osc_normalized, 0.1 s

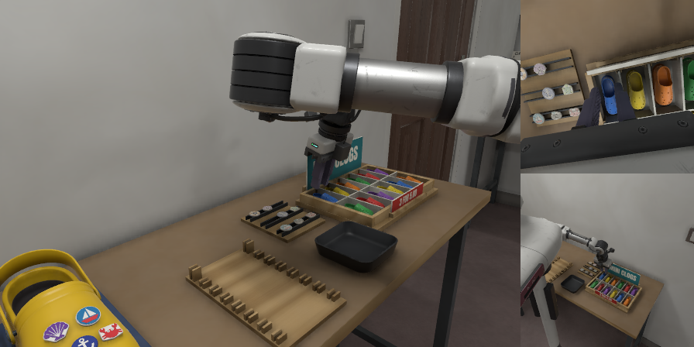R 628 -294 67, 23 -9 -97, -37 -93 -1, 22. Base. Camera 403 514 385, 40 -85 -33, -91 -41 -3

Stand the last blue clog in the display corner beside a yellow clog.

[-0.004, -0.002, 0.032, 0.000, 0.000, 0.000, -0.13, 0.000, 0.000, 0.000]
